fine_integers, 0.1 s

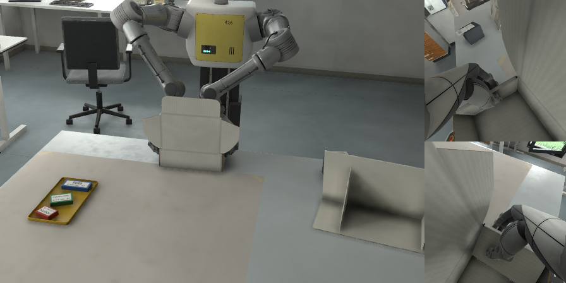R 620 -166 64, 36 38 -85, 9 -92 -38, 46, tips 14 20 134, 25 82 135, 7 82 136, -11 82 132. L 603 55 56, 22 -21 -95, -14 -97 19, 5, tips 18 -49 132, 26 -70 136, 7 -70 135, -11 -69 131. Base. Camera 2405 126 975, -90 -6 -44, -8 100 3
62034,-16576,6430,-26951,-172,-5207,4577,1352,2002,13442,2473,8165,13523,653,8233,13565,-1143,8190,13182,60339,5453,5597,29114,-1697,3516,459,1843,-4885,13218,2587,-6966,13562,702,-6962,13478,-1110,-6863,13100,0,0,0

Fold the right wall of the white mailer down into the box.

62062,-16562,6217,-26979,-156,-5202,4628,1359,1929,13420,2469,8160,13524,658,8173,13570,-1140,8196,13179,60343,5389,5405,29054,-1729,3486,0,2249,-7710,11605,2292,-4939,12851,663,-6238,13239,-1110,-6562,13012,15,14,4
